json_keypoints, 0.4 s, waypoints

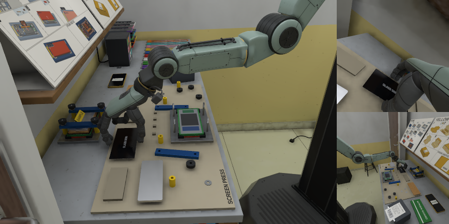R 766 -74 33, 1 0 -100, 93 -36 1, 76, tips 20 9 149, 31 103 150, 8 104 150, -13 48 80. Base. Camera 853 602 504, -28 -82 -50, -94 34 -3
{"arm": {"points": [765.1, -73.6, 152.8, 721.8, -56.5, 32.3, 810.8, -91.1, 33.2], "thumb": [19.8, 9.3, 148.7], "index": [30.7, 103.5, 150.0], "middle": [8.2, 104.2, 150.1], "ring": [-13.3, 48.4, 79.6]}, "base": [0.0, 0.0, 0.000]}

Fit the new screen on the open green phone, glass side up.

{"arm": {"points": [764.9, -73.6, 151.1, 725.0, -57.7, 30.6, 807.5, -89.8, 31.6], "thumb": [19.8, 14.3, 148.7], "index": [30.7, 98.5, 150.0], "middle": [8.2, 98.8, 150.1], "ring": [-13.3, 48.3, 79.0]}, "base": [0.0, 0.0, 0.001]}
